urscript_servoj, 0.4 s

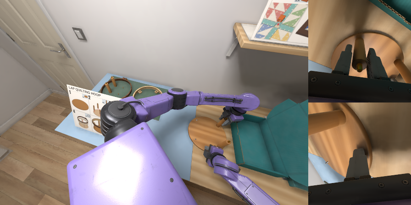R joints 76 32 69 116 -132 -60 -7, 435 16 877, 44 38 -81, -61 -54 -58, 0. L joints 68 10 114 54 -82 -113 -133, 619 80 934, 0 0 -100, -49 -87 0, 33. Torso joints 826. Base. Head 58 54. Camera 88 63 1533, 31 51 -80, 85 -52 0
servoj([1.3280, 0.5554, 1.2055, 2.0242, -2.3112, -1.0467, -0.1291]) # right
rq_move(255) # right
servoj([1.1852, 0.1773, 1.9879, 0.9479, -1.4286, -1.9676, -2.3266]) # left
rq_move(166) # left
set_torso([0.826])
set_base([0.000, 0.000, 0.0000])
set_head([1.0182, 0.9352])

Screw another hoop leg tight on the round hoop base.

servoj([1.3263, 0.5519, 1.2024, 2.0161, -2.3052, -1.0446, -0.1325]) # right
rq_move(254) # right
servoj([1.2041, 0.1900, 1.9464, 0.9545, -1.4033, -1.9420, -1.3741]) # left
set_torso([0.825])
set_base([0.000, 0.000, -0.0001])
set_head([1.0169, 0.9349])
